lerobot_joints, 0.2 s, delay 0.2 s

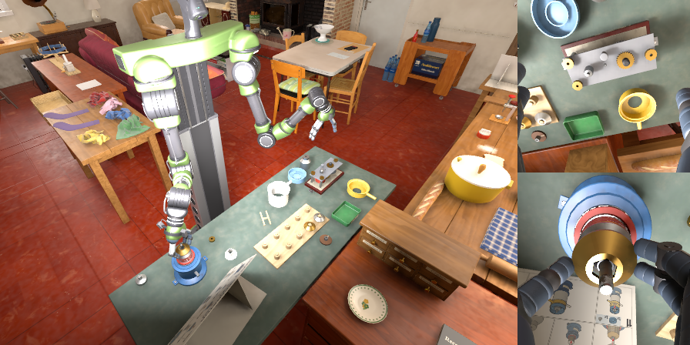R joints 29 -11 129 -22 -85 -150, 362 -422 939, 0 0 -100, -44 90 0, 51, tips 0 -34 146, 12 34 147, -12 34 147. L joints 35 9 133 -23 -106 -158, 385 480 1067, 0 0 -100, 34 94 0, 126, tips 0 75 145, 12 -74 147, -12 -74 147. Torso joints 666. Base. Camera 1036 -610 1875, -55 51 -66, 70 72 -3
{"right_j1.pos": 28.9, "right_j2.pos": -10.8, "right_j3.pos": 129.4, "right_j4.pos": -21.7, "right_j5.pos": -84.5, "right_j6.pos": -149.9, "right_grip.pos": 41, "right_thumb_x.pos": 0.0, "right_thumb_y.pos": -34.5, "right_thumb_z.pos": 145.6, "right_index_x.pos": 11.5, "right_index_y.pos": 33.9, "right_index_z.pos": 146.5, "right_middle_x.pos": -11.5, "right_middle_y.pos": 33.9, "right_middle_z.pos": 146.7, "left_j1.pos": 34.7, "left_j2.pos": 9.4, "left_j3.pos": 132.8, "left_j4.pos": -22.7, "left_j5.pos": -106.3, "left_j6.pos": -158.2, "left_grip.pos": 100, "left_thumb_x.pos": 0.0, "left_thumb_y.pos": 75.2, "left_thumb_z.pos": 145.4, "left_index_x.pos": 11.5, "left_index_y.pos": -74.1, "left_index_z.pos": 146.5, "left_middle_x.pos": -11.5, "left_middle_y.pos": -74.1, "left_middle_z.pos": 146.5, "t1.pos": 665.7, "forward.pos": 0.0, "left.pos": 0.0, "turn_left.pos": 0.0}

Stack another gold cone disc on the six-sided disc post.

{"right_j1.pos": 28.3, "right_j2.pos": -11.2, "right_j3.pos": 128.9, "right_j4.pos": -22.7, "right_j5.pos": -84.0, "right_j6.pos": -149.5, "right_grip.pos": 29, "right_thumb_x.pos": 0.0, "right_thumb_y.pos": -30.4, "right_thumb_z.pos": 145.3, "right_index_x.pos": 11.5, "right_index_y.pos": 31.6, "right_index_z.pos": 146.2, "right_middle_x.pos": -11.5, "right_middle_y.pos": 30.1, "right_middle_z.pos": 146.5, "left_j1.pos": 34.7, "left_j2.pos": 9.4, "left_j3.pos": 132.8, "left_j4.pos": -22.7, "left_j5.pos": -106.3, "left_j6.pos": -158.2, "left_grip.pos": 100, "left_thumb_x.pos": 0.0, "left_thumb_y.pos": 75.2, "left_thumb_z.pos": 145.4, "left_index_x.pos": 11.5, "left_index_y.pos": -74.1, "left_index_z.pos": 146.5, "left_middle_x.pos": -11.5, "left_middle_y.pos": -74.1, "left_middle_z.pos": 146.5, "t1.pos": 665.7, "forward.pos": -0.1, "left.pos": 0.1, "turn_left.pos": 0.0}
